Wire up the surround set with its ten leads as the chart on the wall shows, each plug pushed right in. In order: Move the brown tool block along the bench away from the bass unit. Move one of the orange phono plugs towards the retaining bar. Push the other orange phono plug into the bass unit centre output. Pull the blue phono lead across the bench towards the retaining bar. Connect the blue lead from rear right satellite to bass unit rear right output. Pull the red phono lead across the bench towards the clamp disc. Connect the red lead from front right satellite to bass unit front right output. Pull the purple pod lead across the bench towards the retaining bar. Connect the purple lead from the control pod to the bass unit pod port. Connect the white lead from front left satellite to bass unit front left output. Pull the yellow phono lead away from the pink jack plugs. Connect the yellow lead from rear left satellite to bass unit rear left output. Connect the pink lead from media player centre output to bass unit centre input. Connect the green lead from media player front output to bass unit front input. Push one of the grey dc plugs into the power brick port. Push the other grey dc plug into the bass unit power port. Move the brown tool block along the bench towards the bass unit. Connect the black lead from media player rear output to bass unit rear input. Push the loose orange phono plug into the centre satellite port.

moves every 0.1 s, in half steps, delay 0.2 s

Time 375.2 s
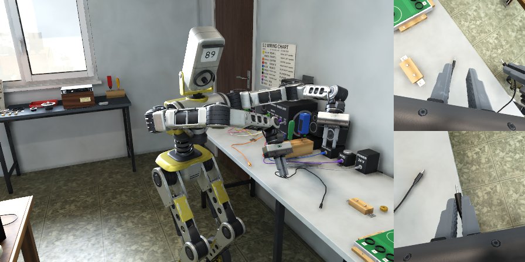C519 R585648528517582446405500470009e519581520 L624619523473582450412500547023e618583619

L498592499500502500500e502530497
L499592497e501532496
L499590497e499534494
L498578499e499528494
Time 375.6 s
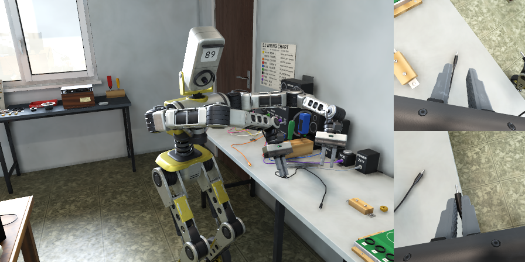C519 R585648528517582446405500470009e519581520 L624639523473582450412500548023e619591620

L500560500
L500532500
L500510500
hold
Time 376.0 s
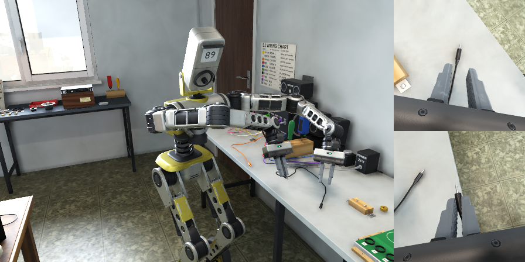C519 R585648528517582446405500470009e519581520 L624656523472582450412500548023e619598618

hold
L489520480
L480538462
L478546458500502500500
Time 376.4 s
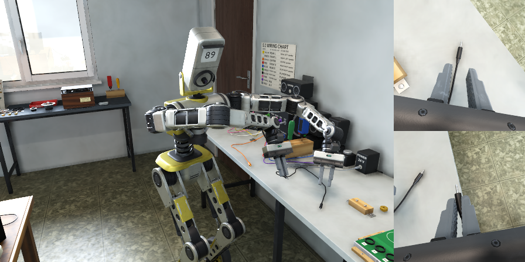C519 R585648528517582445405500470009e519581520 L624658522473582450412500548023e619598618

L482544466
L487544476
L493540485
L496530492
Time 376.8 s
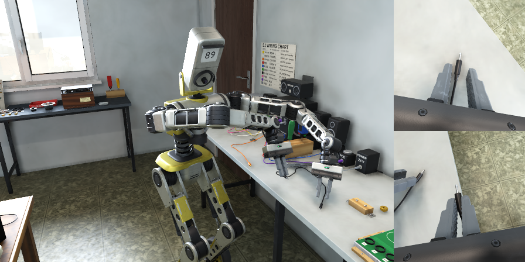C519 R585648528517582446405500470009e519581520 L619668514472582450413499549023e617603609

L499520497
L500510500
L500504500
L500502500
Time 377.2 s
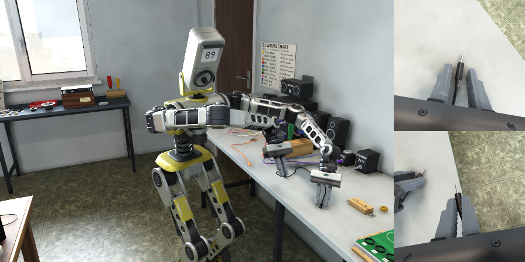C519 R585648528517582446405500470009e519581520 L618674512472582450413500549023e615607606

L500502500500500500477
hold
hold
hold
R498494499 L499498502
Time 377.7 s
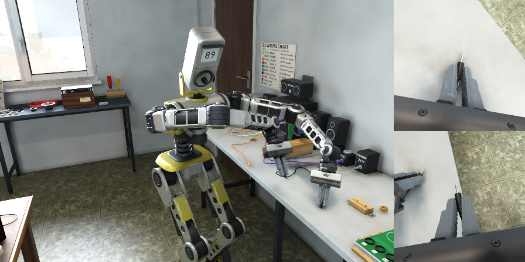C519 R585648528517582446405500470009e519581520 L618674512472582450413500548008e615607606

R487464494500496500500 L500470507
R474430489500494500500 L505436511500496500500
R468412487500494500500 L501414513500490500500
R468414487500494500500 L496410517500484500500
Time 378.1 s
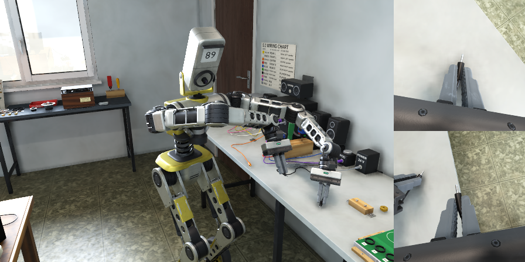C519 R583643527518582446405500468009e518579518 L619669513472582450412500548008e616606607

R468416487500492500500 L492406519500478500500
R468414487500492500500 L489402516500474500500e505438542
R469414486499494502500 L487402515500472500500e501438537
R469416486499494502500 L486402517500472500500
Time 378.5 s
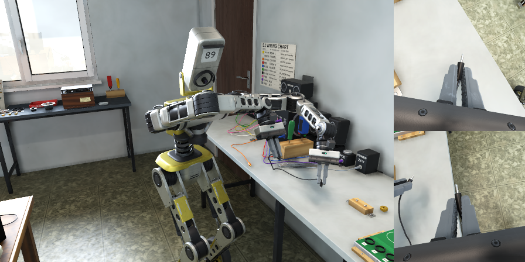C519 R576624525522582447407501463009e508567512 L617649517480582446407500535008e619595616

R469416486500494500500 L487404518502472501500
R467414484500494500500 L489402516501474503500
R463418484500492500500 L487402515499474502500
R457424482500492500500 L487402518500472500500
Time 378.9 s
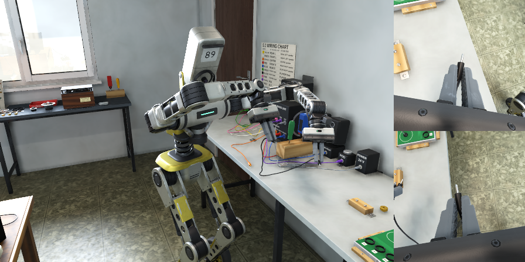C519 R569605522524582448409500458009e498558509 L615628521492582443401500515008e618583623

R449430479500492500500 L487402518500472500500e486450510
R441438476500492500500 L487404518502472501500
R433452473501492503500 L484404520502472501500
R427462469501492503500 L481406524500470500500
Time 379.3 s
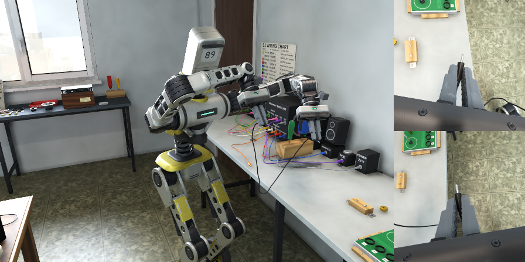C519 R559588517528582450412501453009e486552505 L612606525503582443400500494008e616573627

R422476465500492500500 L474414533500468500500
R417486465500492500500 L466422545500468500500
R415494465500494500500e407516477 L456444560500468500500e479460530
R416498466500494500500 L447468573502468501500
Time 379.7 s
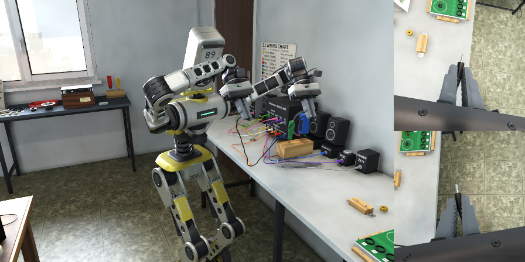C519 R542581510531582452415500447009e469552499 L607586531516582445404500471008e612563629

R417500465499494502500 L443488579502470501500
R419502466501494503500 L444498578502472501500
R430500471502494501500 L450502568502476501500
R444500476500496500500 L458502556502482501500
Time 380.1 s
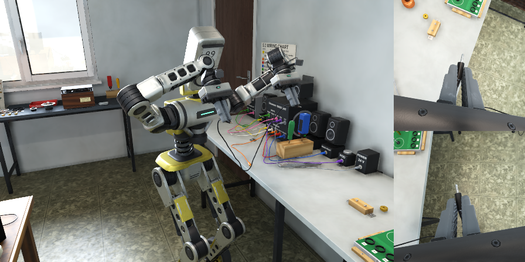C519 R524580503533582453418500443009e449557495 L596580547529582450414500450008e609557636

R469500486 L477502533502490501500e490492515
R491500496 Le493494507
hold
hold
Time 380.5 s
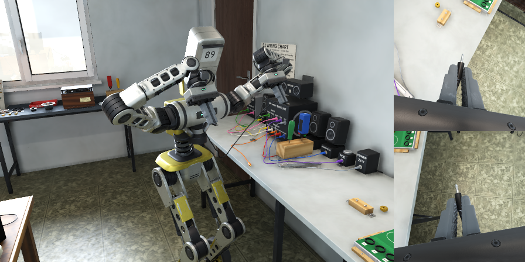C519 R513581499534582454420500440009e436564494 L588580557534582454420500440008e606555641

hold
hold
hold
hold
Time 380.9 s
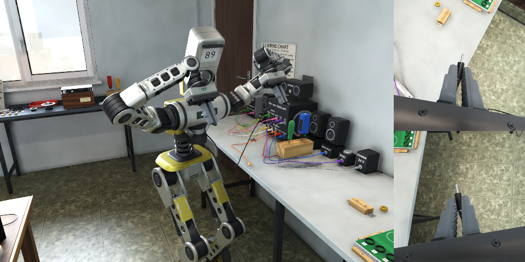C519 R514580499534582454420500441009e436564494 L589580557534582454420500440008e606554642

hold
hold
hold
hold
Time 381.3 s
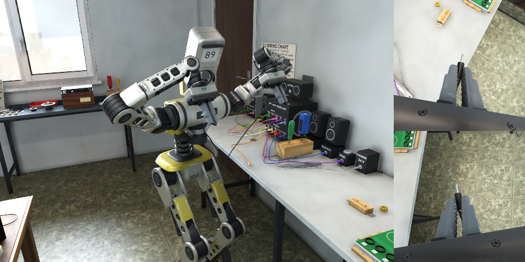C519 R514580499534582454420500441009e436564494 L589580557534582454420500440008e606554641

hold
hold
hold
B496500504
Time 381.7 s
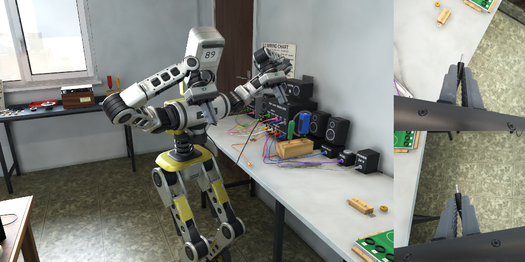C519 R514580499534582454420500441009e436564494 L589580557534582454420500440008e606555641

B488500511
R499498502500498500500 B478500521
B469499531
L499498504 B460498539
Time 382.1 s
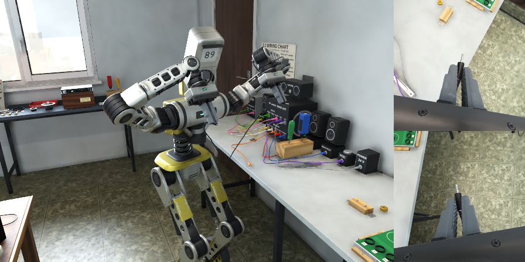C519 R514581502535582455421500439009e436564495 L588580561535582455421500438008e604555645

R501500503 B452498547
B446498553
B441497558
B436496562
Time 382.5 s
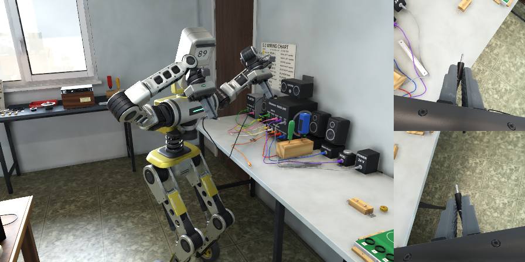C519 R515580519541582460430500429009e438564502 L580580588540582460430500429008e588555670

B433496565
L499500502 B433496567
B433496567
B435496565
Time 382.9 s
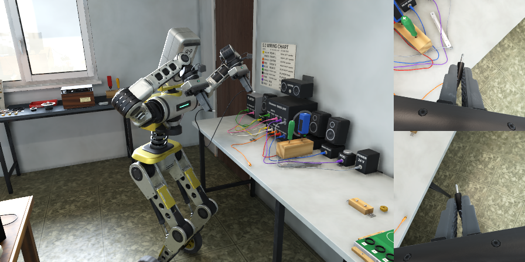C519 R511580546548582468445500417009e439564514 L561580626547582468445500417008e554555707

B438496561
B442496557
B448497551
B455498545
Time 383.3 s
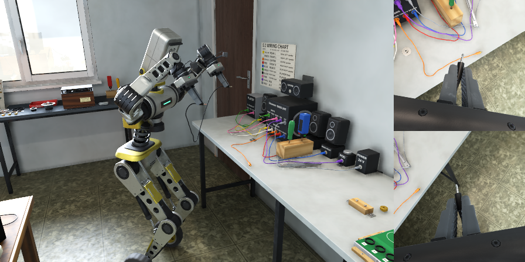C519 R502580571553582478462500407009e438564525 L536580660553582478462500408008e513555738

B463499537
B471499528
L502500497 B480500519
B490500510
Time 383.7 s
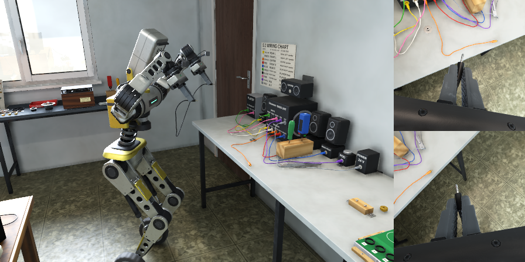C519 R493580586555582485475500403009e435564534 L516580679555582485474500403008e480555755

R502502497 B501500506
R502502497 B513500511
B524501522
B534501534
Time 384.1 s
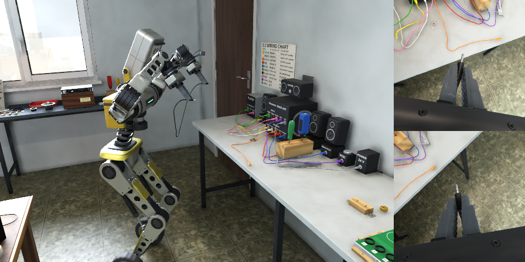C519 R493580589556582487478500402009e435564536 L512580683556582487477500403008e471555758

R503500502 L502502501 B543502544
B551502552
B558503558
B563504563
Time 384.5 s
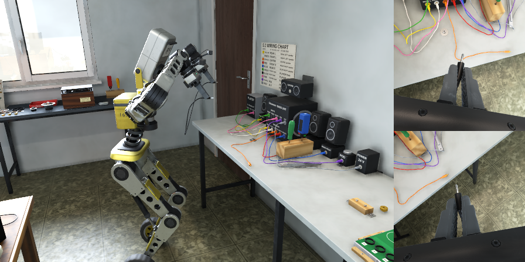C519 R516580597557582494489500401009e460564536 L524580691557582493488500401008e474555761

L501500503 B565504565
R501500503 B565504565
B563504564
L500500500 B559504560
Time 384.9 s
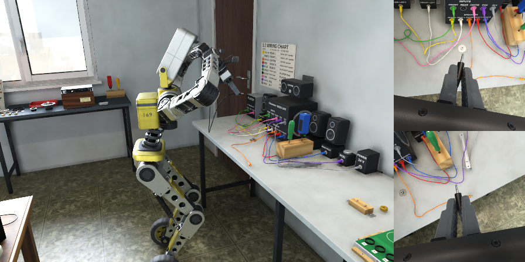C519 R553580615557582505508500400009e509564545 L543580710557582504508500400008e480555768

B553503554
B546502547
B537501538
B527501527
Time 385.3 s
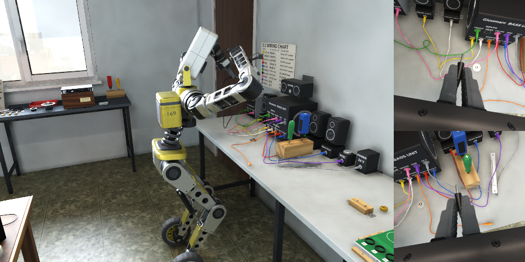C519 R583581638555582515526500403009e554564562 L557580729555582514525500403008e485555776

R497498498 B516500516
R498498496 L499498497
hold
hold
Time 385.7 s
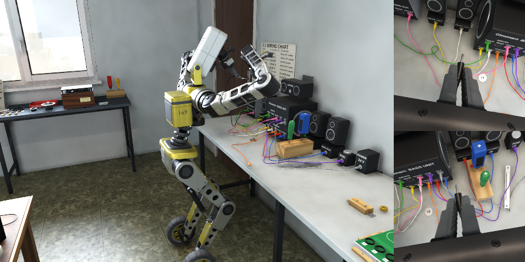C519 R594581649554582518533500406009e574564573 L561580738554582518532500405008e486555780

hold
hold
hold
hold
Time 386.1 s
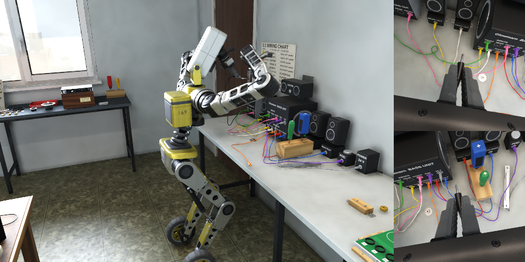C519 R594580648554582519533500405009e574564572 L561580738554582518532500405008e486554780

hold
hold
hold
hold
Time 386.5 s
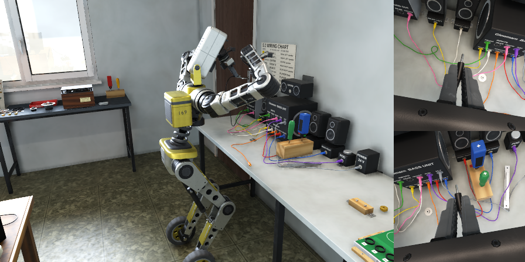C519 R594580648554582519533500405009e574564573 L561580738554582518532500405008e486555780

R498500530 L508500542
R499500560 L517500585
R499502575 L519502606
R499502572 L520500601
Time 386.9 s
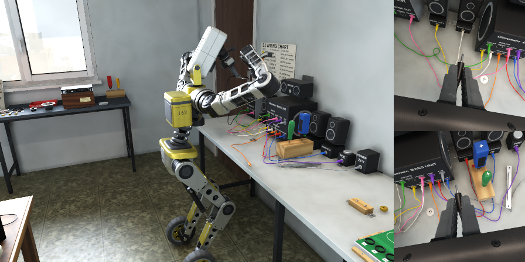C519 R594580652554582519533500405009e575563575 L563579743554582518532500405008e485556781

R498504569 L519498596
R500508570 L519502599e483526510
R501516569 L521508600e484522509
R503524563 L520514597
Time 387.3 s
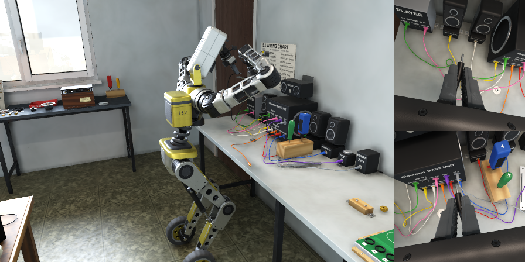C519 R593581668554582518532500405009e580558589 L567580766554582518532500405008e481566786

R505532559 L521530592
R507540556 L521544585
R506546551 L522560574
R508552545 L520572563
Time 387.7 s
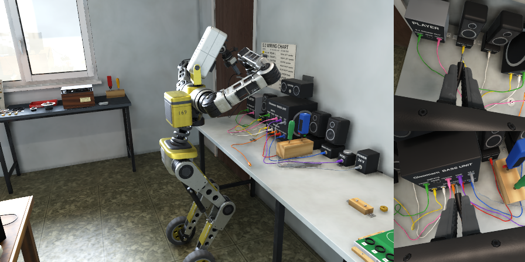C519 R594587682554582518532500405009e582556603 L572585787554582518532500405008e479571788

R510556538e510516531 L519582550
R512560532e509518526 L519588543
R509562528 L518592537
R511566527 L518592537500498500500
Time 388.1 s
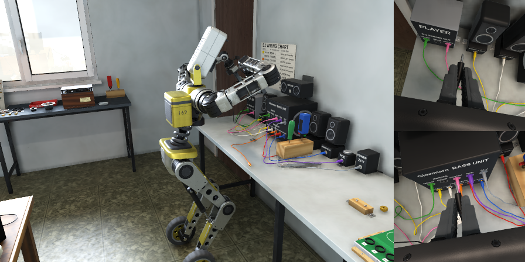C519 R596599692554582518532500405009e585560612 L576601800554582518532500405008e478578790

R512564525 L518592537e503512502
R510564524 L518590534
R510564524 L518590534501500498500
R510566524 L517592536
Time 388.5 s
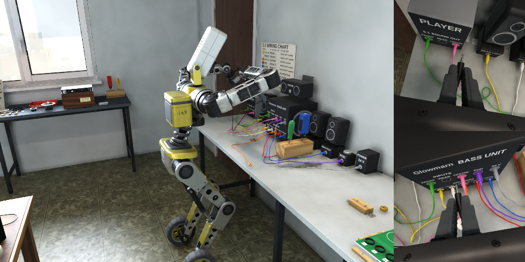C519 R599613698554582518532500405009e588566617 L580622808554582519533500406008e479583791

R512566525 L518592537
R512564525 L519590535
R510560524500498500500 L518592534
R508556523 L518590534
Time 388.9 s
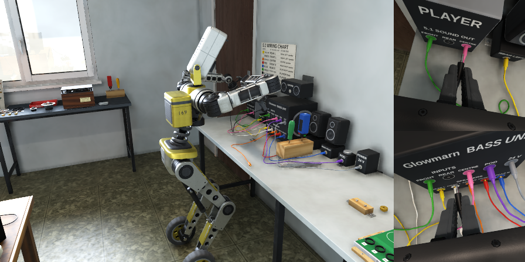C519 R601628703554582518532500405009e590573623 L584642816554582519533500406008e484586791

R509550518 L514578532e544518496
R507542515 L512560525
R504524508 L507532515
L502510504
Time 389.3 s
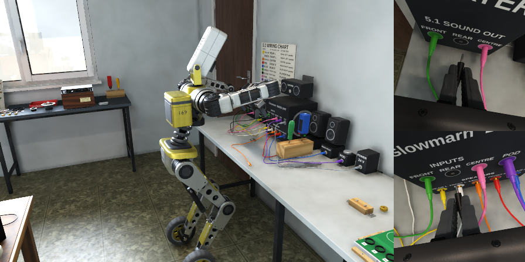C519 R603640708554582519533500406009e591580628 L588661823554582519533500406008e493591791

hold
hold
hold
hold
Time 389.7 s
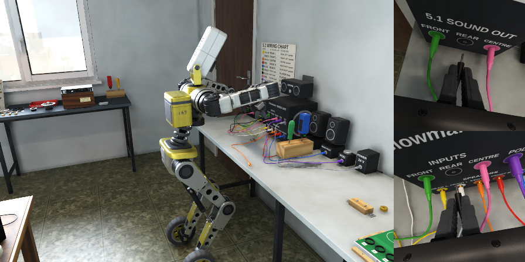C519 R604642708554582519533500406009e591582629 L588663824554582519533500406008e495593791

R498500499
hold
hold
hold
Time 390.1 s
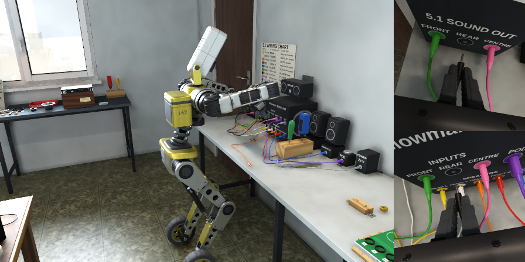C519 R604642708554582519533500406009e591582629 L588663824554582519533500406008e495593791

hold
hold
hold
R511498505 L509502504
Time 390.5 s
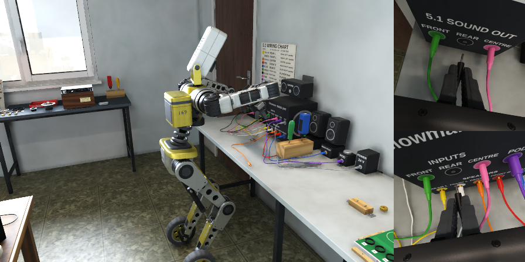C519 R604642708554582519533500406009e591582629 L588663824554582519533500406008e495593791

R521498508 L520504506
R521500508 L521504505
R517500507 L517502504
R511498505 L511500505
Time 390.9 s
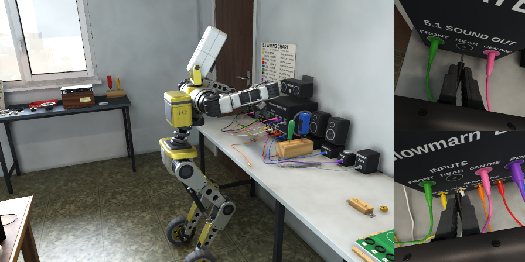C519 R606641709554582519533500406009e591582630 L591664825554582519533500406008e498593790

R509500504 L509500504
R508500503 L508500503
R506500502 L506500502
hold
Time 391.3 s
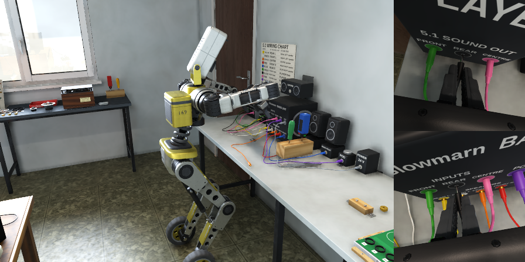C519 R609641710554582519533500406009e591583630 L594664826554582519533500406008e501594789

hold
R509500504 L508500503
R515500506 L514500505
R518500505 L518500505
R520500506e499496502 L518500505
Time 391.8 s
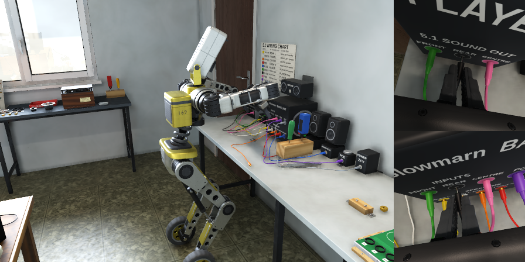C519 R610641711554582519533500406009e591583630 L594664826554582519533500406008e502595789

R525500510 L521500508
R528500509 L523502509
hold
R520500506
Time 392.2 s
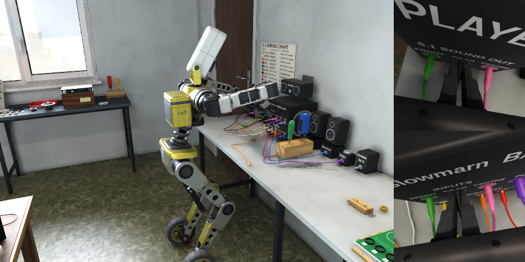C519 R612641711553583518533500406009e590582631 L597664827553583518533500406008e506596788

R512500504 L509500504
R506500502503500495518 L502500501502498497517
R504500501 L500500500
L497502501501500498500
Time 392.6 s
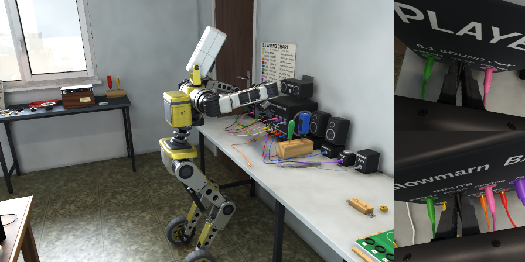C519 R612641711553583518533500406009e590582631 L597664827553583518533500406009e506596788

R498500499500500500500
R496496499 L497496501
R483476496 L485476494
R468452490 L469452488
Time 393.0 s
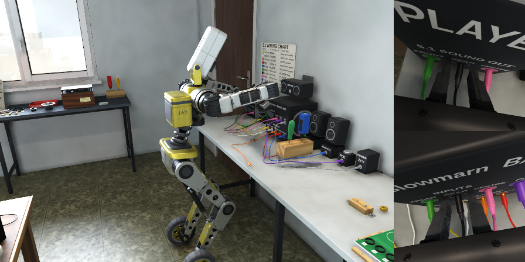C519 R612641711554582519533500406027e591582630 L597664827554582519533500406026e505595788

R461440485 L461440485
R463444487 L463446487
R479468492 L477468491
R492490497 L492490497
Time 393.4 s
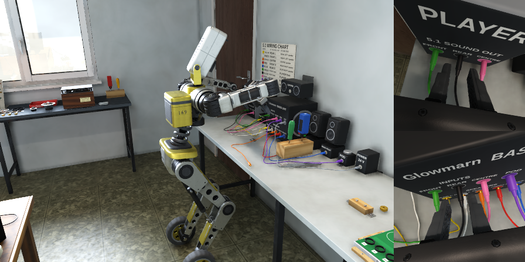C519 R607633709554582519533500406027e590577629 L591655825554582519533501406026e496590790

hold
hold
R501498491 L494502457500512500500
R503496482 L490502413500522500500
